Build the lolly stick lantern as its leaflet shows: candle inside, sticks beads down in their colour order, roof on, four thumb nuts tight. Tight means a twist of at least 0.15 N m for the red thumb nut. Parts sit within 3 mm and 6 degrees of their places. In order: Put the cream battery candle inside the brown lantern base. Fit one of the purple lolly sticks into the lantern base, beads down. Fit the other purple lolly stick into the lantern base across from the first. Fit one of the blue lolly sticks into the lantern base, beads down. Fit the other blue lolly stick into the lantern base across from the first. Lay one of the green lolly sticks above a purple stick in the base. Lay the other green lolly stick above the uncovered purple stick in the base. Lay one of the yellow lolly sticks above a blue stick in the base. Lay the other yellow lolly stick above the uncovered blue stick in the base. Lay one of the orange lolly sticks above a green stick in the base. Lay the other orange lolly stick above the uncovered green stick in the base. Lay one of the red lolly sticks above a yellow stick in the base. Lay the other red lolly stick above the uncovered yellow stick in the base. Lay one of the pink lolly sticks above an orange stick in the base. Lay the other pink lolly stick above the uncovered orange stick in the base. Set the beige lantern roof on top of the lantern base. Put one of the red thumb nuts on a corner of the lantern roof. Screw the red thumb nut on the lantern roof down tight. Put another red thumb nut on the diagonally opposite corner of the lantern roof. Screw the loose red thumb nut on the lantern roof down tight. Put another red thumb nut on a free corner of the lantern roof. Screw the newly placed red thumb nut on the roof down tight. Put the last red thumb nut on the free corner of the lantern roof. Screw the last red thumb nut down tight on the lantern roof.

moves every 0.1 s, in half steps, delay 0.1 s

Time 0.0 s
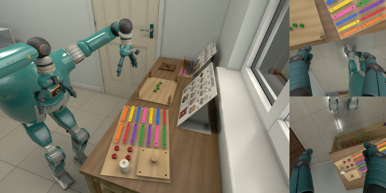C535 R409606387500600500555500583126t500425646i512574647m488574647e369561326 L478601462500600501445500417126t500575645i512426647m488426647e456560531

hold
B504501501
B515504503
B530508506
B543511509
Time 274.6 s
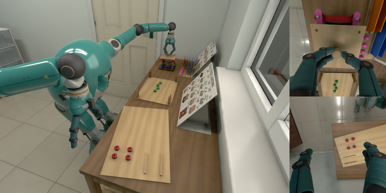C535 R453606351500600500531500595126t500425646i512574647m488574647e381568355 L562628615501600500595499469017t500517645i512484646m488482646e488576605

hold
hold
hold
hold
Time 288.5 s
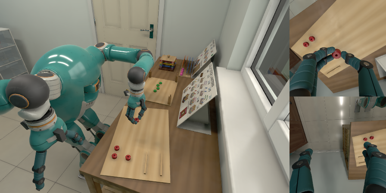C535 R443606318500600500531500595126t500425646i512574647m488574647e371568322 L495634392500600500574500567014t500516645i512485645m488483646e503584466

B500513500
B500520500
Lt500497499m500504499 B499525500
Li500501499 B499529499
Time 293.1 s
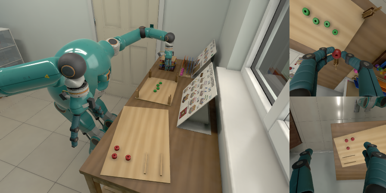C535 R453606351500600500531500595126t500425646i512574647m488574647e381568355 L549634543500600500482501598015t500516645i512484646m488483646e498579598

L538500599502460500500
L538500599502460500500
L536500601500460498500
L536500601500460498500
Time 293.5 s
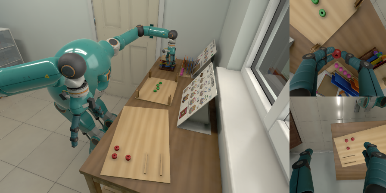C535 R453606351500600500531500595126t500425646i512574647m488574647e381568355 L557634563500600500457500590015t500516645i512484646m488483646e492577602

L538500599500460500500
L538502599500458500500
L538502599502456500500e517504487
L536502597502456500500
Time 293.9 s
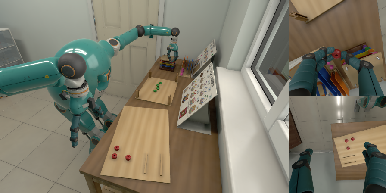C535 R453606351500600500531500595126t500425646i512574647m488574647e381568355 L566634588500600499428501570015t500516645i512484646m488483646e492578602

L535500592500456498500
L525502570500468498500
L518500544502484498500
L511500518502494500500
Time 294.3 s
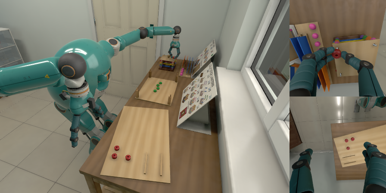C535 R453606351500600500531500595126t500425646i512574647m488574647e381568355 L573634607500600499411501545015t500516645i512484646m488483646e499581597

hold
hold
L500500500
hold
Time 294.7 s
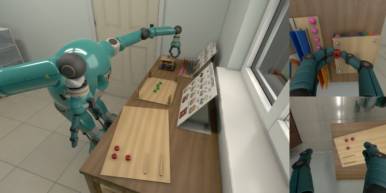C535 R453606351500600500531500595126t500425646i512574647m488574647e381568355 L574634610500600500409500542015t500516645i512484646m488483646e501582595

hold
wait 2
Le498488498
hold
Le496484497
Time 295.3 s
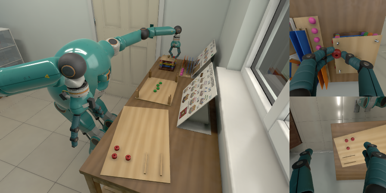C535 R453606351500600500531500595126t500425646i512574647m488574647e381568355 L574634610500600500409500542015t500516645i512484646m488483646e501581595

hold
Le499486496
hold
Le499488496
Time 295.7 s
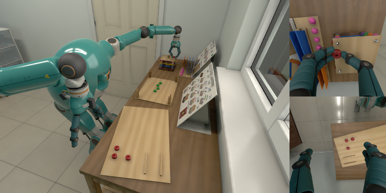C535 R453606351500600500531500595126t500425646i512574647m488574647e381568355 L574634610500600500409500542015t500516645i512484646m488483646e501578595

L500500500500498500500
L499500496500490500500e494488499
L496502491500482500500
L494500489500480500500
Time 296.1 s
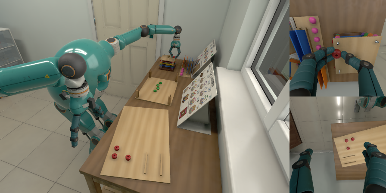C535 R453606351500600500531500595126t500425646i512574647m488574647e381568355 L574634610500600500409500541015t500516645i512484646m488483646e501575594

L494500489500478500500
L494500489498478500500
L494502489498478500500
L494502489500480500500
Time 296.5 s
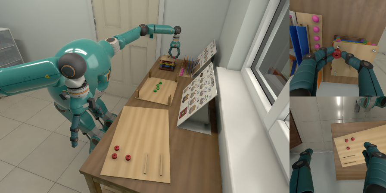C535 R453606351500600500531500595126t500425646i512574647m488574647e381568355 L573634607500600500403500526015t500516645i512484646m488483646e498574596

L494502491500482500500e494482501
L497504493500486500500e499478494
L499502496e503480493
L500508500500498500500
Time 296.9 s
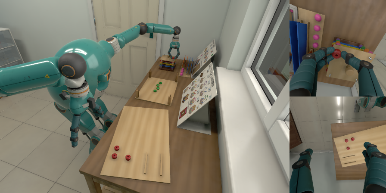C535 R453606351500600500531500595126t500425646i512574647m488574647e381568355 L571635605501600500401501511015t500516645i512484646m488483646e497571596

L500510500
L500514500
L500512500
L500508500
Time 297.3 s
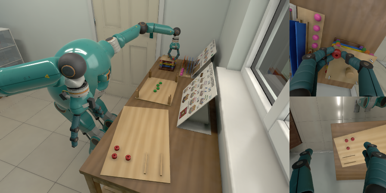C535 R453606351500600500531500595126t500425646i512574647m488574647e381568355 L571637605501600500400501509015t500516645i512484646m488483646e497571596

hold
Li500502500m500507497
hold
L500500500500510500500
L500500500500552500500
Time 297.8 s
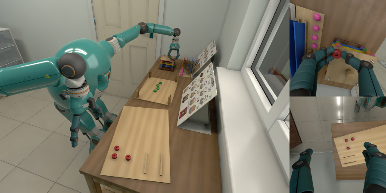C535 R453606351500600500531500595126t500425646i512574647m488574647e381568355 L571638605501600500400501509015t500516645i512484646m488484646e497571596

L500500502500592500500
L500500502502608498500
L500500500502610498500
L500500500502610500500
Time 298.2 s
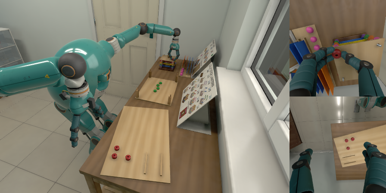C535 R453606351500600500531500595126t500425646i512574647m488574647e381568355 L571638605500600500416501554015t500516645i512484646m488484646e497572596

L502500500502610500500e501500496
L502500500500612498500
L500500500500612498500
L500500500502610500500t500495498m500506498
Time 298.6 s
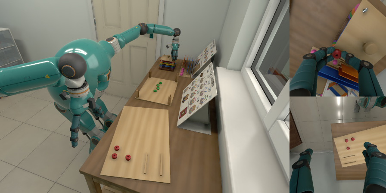C535 R453606351500600500531500595126t500425646i512574647m488574647e381568355 L572638605501600500494500600015t500516645i512484646m488484646e497572596

L502500500502610500500
L502500500502612498500e502498498
L502500500502612498500
L500500500500610498500
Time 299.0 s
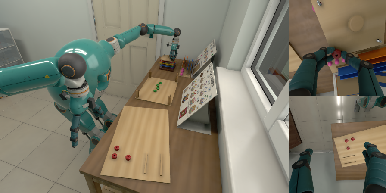C535 R453606351500600500531500595126t500425646i512574647m488574647e381568355 L572638605500600500571500571015t500516645i512484646m488484646e498573596

L500500500500610500500
L500500500502612500500
L500500500502612498500t500493497
L500500500500610498500e498496500
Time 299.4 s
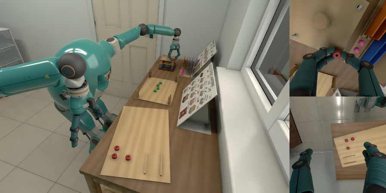C535 R453606351500600500531500595126t500425646i512574647m488574647e381568355 L572638605500600500600500494015t500517645i512485646m488484646e498574596

L500500500500610498500i500502499
L500500500502610498500i500503499
L498500500502612498500
L498500502502612498500t500492497m500506498
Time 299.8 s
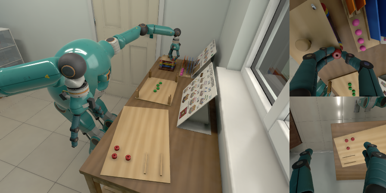C535 R453606351500600500531500595126t500425646i512574647m488574647e381568355 L572638604501600500562500422015t500516645i512485646m488484646e498574596

L498500502500610500500i500503499
L498500502500610500500m500506498
L498500502502610498500
L498500502502612498500e498496502
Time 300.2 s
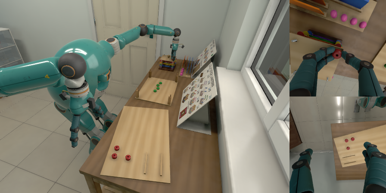C535 R453606351500600500531500595126t500425646i512574647m488574647e381568355 L572638604500600500483500401015t500516645i512485646m488485646e498575597

L498500502500610500500
L500500502500610500500
L500500502502600498500t500494498m500504499
L500498500502560498500t500498500i500501500m500501500
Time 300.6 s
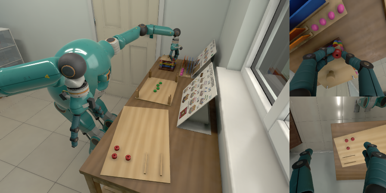C535 R453606351500600500531500595126t500425646i512574647m488574647e381568355 L572638604500600500415500447015t500516645i512485646m488485645e497575597

L500498500500520500500t500501500i500499500m500499500
Lt500502500i500498500m500498500
L500500500t500504500i500496500m500496500
hold
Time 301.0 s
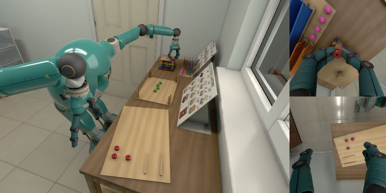C535 R453606351500600500531500595126t500425646i512574647m488574647e381568355 L571638605500600500404500471017t500518645i512484646m488484646e497575597

hold
Lt500502500i500498500
Li500498500m500499500
Lt500502500m500498500
hold
Li500499500
hold
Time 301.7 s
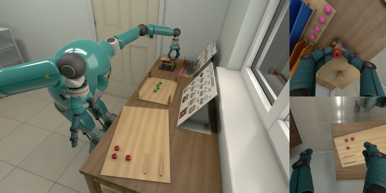C535 R453606351500600500531500595126t500425646i512574647m488574647e381568355 L571638605500600500404500471027t500523645i512479646m488479646e497575597

L500500500500490500500
L500500498500446500500
L502500498500404502500
L502500498498386502500e507494493
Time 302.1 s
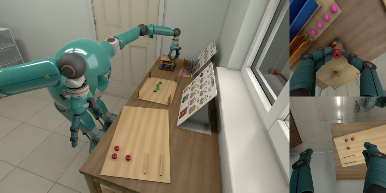C535 R453606351500600500531500595126t500425646i512574647m488574647e381568355 L572638604500600500416500446028t500523645i512478646m488478646e497575597

L502500498498382500500
L502498500500382500500
L502500502500382502500
L502500500498382500500
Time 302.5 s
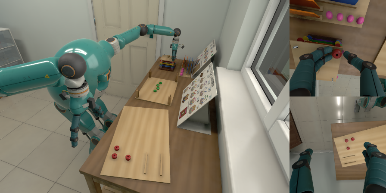C535 R453606351500600500531500595126t500425646i512574647m488574647e381568355 L572638604500600500489500401028t500523645i512478646m488478646e498574596

L502500500500384500500
L502500502500384502500e501496494
L502500502498382502500
L502498502498382500500
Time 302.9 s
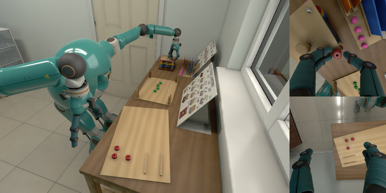C535 R453606351500600500531500595126t500425646i512574647m488574647e381568355 L572638605500600500570500429028t500523645i512478646m488478646e498574596

L500500502500382500500
L498500502500382502500e503492496
L498500500498382502500
L500498500500384500500
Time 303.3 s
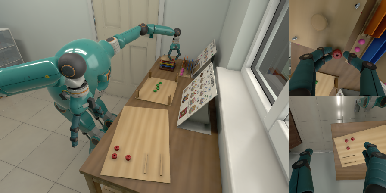C535 R453606351500600500531500595126t500425646i512574647m488574647e381568355 L572638605500600500600500499028t500523645i512478646m488478646e498573596

L500500502500382502500
L498500502498382502500
L498500500498382500500
L498500500500384500500
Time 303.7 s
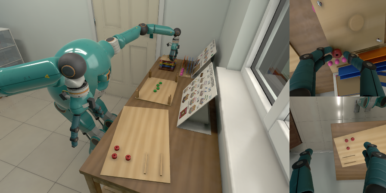C535 R453606351500600500531500595126t500425646i512574647m488574647e381568355 L572638605500600500554500584028t500523645i512478646m488478646e498573596

L498500500500382502500e501492496
L498500500498382502500
L500498498498382500500
L498500500500382500500
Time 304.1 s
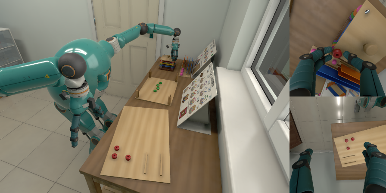C535 R453606351500600500531500595126t500425646i512574647m488574647e381568355 L572638605500600500469500595028t500523645i512478646m488478646e498572596

L498500500500384502500t500495500i500505500m500504500
L498500498498382502500
L500500498498394500500t500495500e500494498
L500500500500438500500t500497500i500504500m500504500
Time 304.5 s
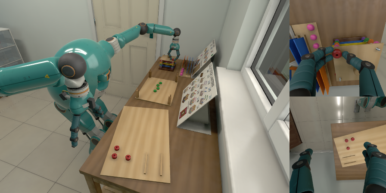C535 R453606351500600500531500595126t500425646i512574647m488574647e381568355 L571638605500600500407500536021t500519645i512482646m488481646e498572596

L500500498500490500500t500497499i500502500m500501500
L500502500500548500500t500491497i500506498m500505499
L500502502500592500500t500486494i500510496m500509497
L502500502500608498500t500488495i500508497m500508497
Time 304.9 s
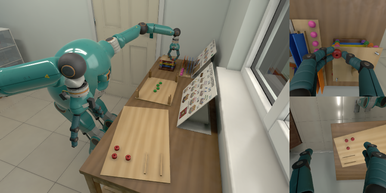C535 R453606351500600500531500595126t500425646i512574647m488574647e381568355 L571638605500600500406500535017t500518645i512484646m488483646e497571596

L502500500500610498500t500489496i500508498m500508497
L502500500502610498500t500491497i500507498m500507498
L502500500502612500500i500506498e501500496
L502500500502612500500t500491497i500505498m500506498
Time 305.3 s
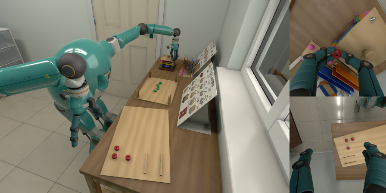C535 R453606351500600500531500595126t500425646i512574647m488574647e381568355 L572638605501600500472500596014t500516645i512485646m488484646e497572596

L502500500500612500500t500492497
L502500500500612498500t500493498i500504499m500505499
L502500498502610498500i500503499m500504499
L500500498502610498500t500494498e504496499
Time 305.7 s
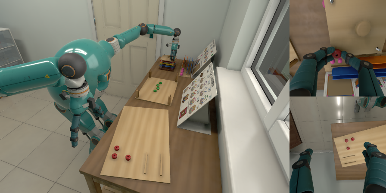C535 R453606351500600500531500595126t500425646i512574647m488574647e381568355 L572638605500600500545500589014t500516645i512485646m488484646e498573596

L500500498502612500500
L500500498500612500500t500495498i500502499m500503499
L500500498500612500500
L500500498502610498500
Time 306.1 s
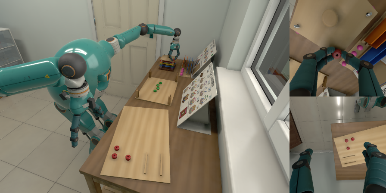C535 R453606351500600500531500595126t500425646i512574647m488574647e381568355 L572638605500600500596500526015t500517645i512485646m488484646e498573595

L500502498502610498500i500502500
L500500500500610500500
L500500500500610500500i500503499e498498498
L498502498500612498500
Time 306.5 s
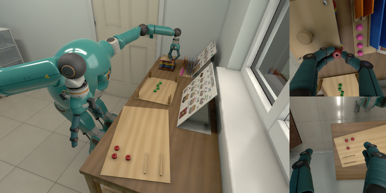C535 R453606351500600500531500595126t500425646i512574647m488574647e381568355 L573638605500600500578500437015t500517645i512485646m488484646e498574596

L498500500500612498500
L498500500502610498500
L498502500502610498500
L498500500500612500500
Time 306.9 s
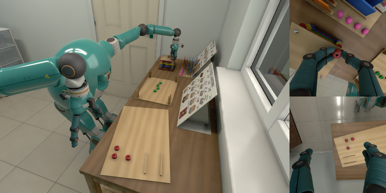C535 R453606351500600500531500595126t500425646i512574647m488574647e381568355 L572638604501600500505500400015t500517645i512485646m488484646e498574596

L498500502500612500500
L498502502502610498500e498494502
L498502502502610498500
L500500502500612500500t500494498m500504499
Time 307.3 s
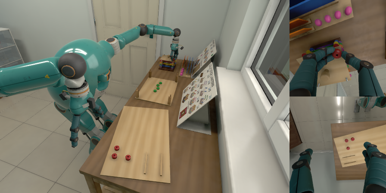C535 R453606351500600500531500595126t500425646i512574647m488574647e381568355 L572638604500600500436500423015t500517645i512485646m488484646e497574597

L500500502500602500500t500496498i500502499m500503499
L500500500500560500500t500499500i500501500m500501500
Lt500501500i500499500m500499500
L500500500500502500500t500502500i500498500m500497500
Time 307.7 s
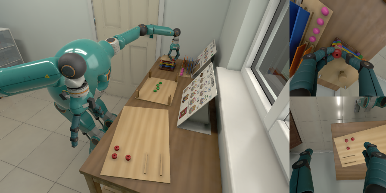C535 R453606351500600500531500595126t500425646i512574647m488574647e381568355 L571638604500600500402500480015t500517645i512484646m488484646e497575597

Lt500504500i500496500m500496500
Lt500504500i500496500m500496500
hold
Lt500502500i500498500
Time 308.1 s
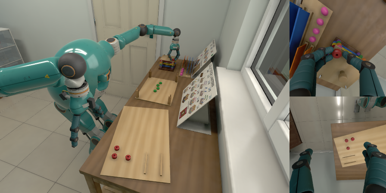C535 R453606351500600500531500595126t500425646i512574647m488574647e381568355 L571638605500600500402500481024t500521645i512480646m488479646e497575597

Li500498500
Lt500501500m500499500
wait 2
L502498498500454500500
L502498498500406500500
L502500498500390502500
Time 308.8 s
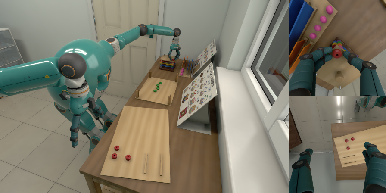C535 R453606351500600500531500595126t500425646i512574647m488574647e381568355 L572638604500600500409500458027t500523645i512478646m488478646e497575597

L502500498498390502500
L502500500498390500500e498492498
L500500502500388500500
L502500500500388502500
